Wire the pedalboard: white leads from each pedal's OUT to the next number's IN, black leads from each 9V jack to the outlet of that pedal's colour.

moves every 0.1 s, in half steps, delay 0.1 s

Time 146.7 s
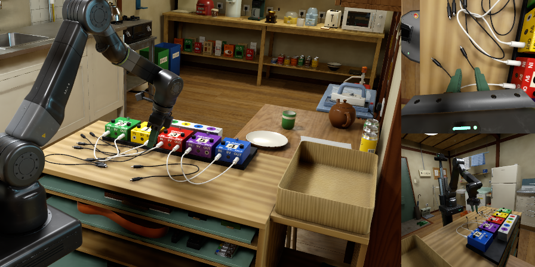C521 R461652614475597503512500599028e424534564

R450550494498452500500
R471544496498468502500
R485530497500484502500
R493514497502494500500
hold
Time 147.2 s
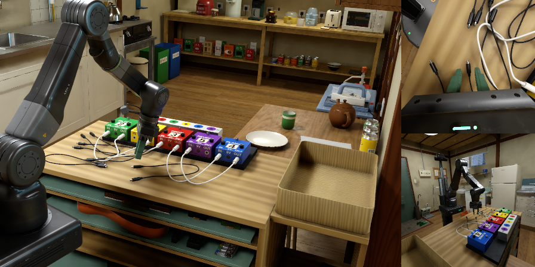C521 R451663613475597494479501598028e421538571

hold
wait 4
R502500498
hold
hold
hold
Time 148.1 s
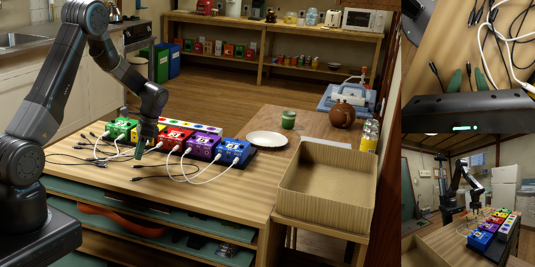C521 R451663613475597494479500598028e421538571

R498508498
R498520498500498500500
R500532498
R500538500
R500534498
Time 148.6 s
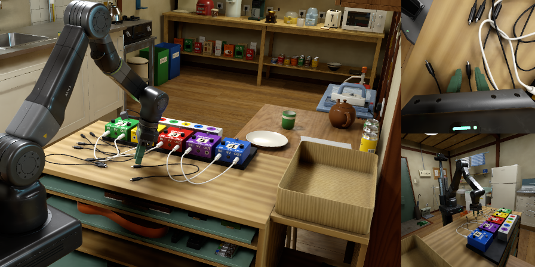C521 R451668613475597494478500598028e422540573

R498522498
R500510498
hold
R500498500
R498498500500498500473
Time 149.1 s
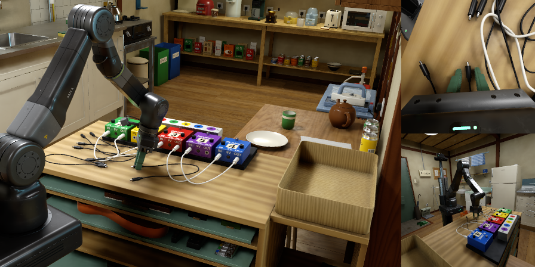C521 R451672613475597494478500598028e424543576

hold
R500498498
hold
hold
hold
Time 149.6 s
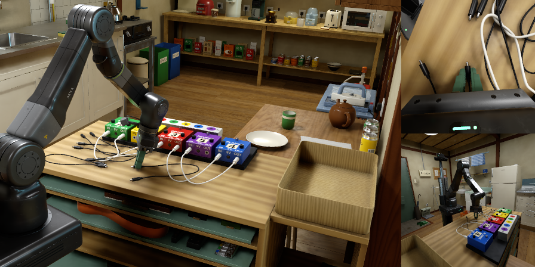C521 R451672613475597494477500597011e424543576

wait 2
R500490498
R500482498500502500500
R500470502502510500500
R503460505502520500500
R506454509500536500500
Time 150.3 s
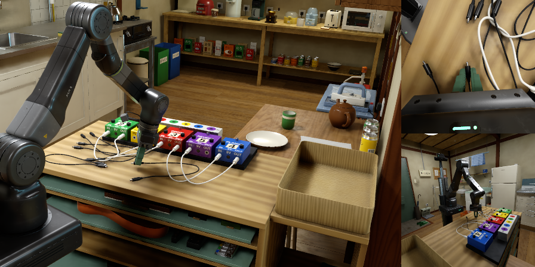C521 R452668613475597496482500598011e423541574

R509456514500552502500
R514460518500564502500
R516462519500570500500
R519466523500572500500
R522474526500572500500
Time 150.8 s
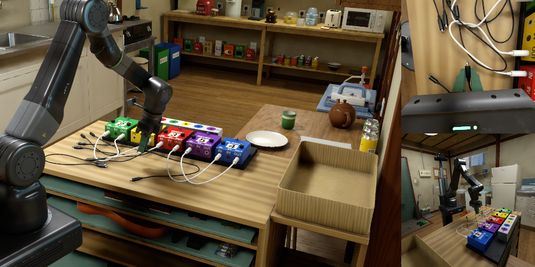C521 R455657618476597509535500594011e421535567

R526484529500572500500
R531492532500572500500
R534496534500572500500
R534498534500574500500
R534498534500574498500
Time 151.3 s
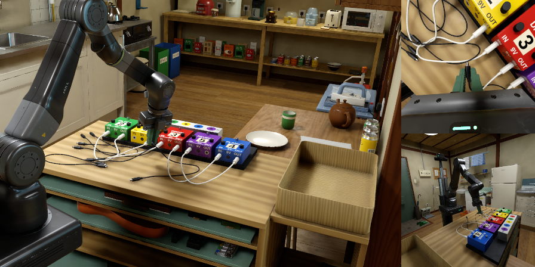C521 R463654627486597522586501551011e421534566

R533500532500572498500
R531504530502572500500
R530510527502572500500
R525518521500564500500
R520526518500554500500
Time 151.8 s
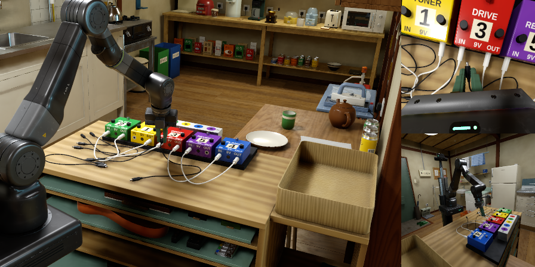C521 R472656635503597526599500488011e421537569

R513530516500538500500
R509530513500522500500
R505524505
R503514504
R500506500
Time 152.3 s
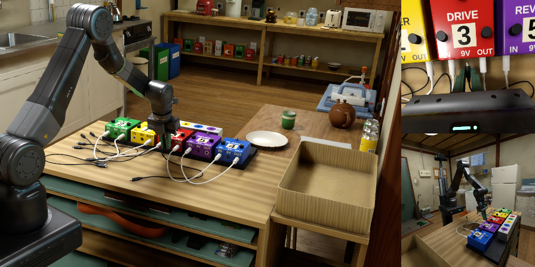C521 R475663639509597524593500464011e423542576

hold
hold
hold
R500498502500502498500
R502498508
R503498514
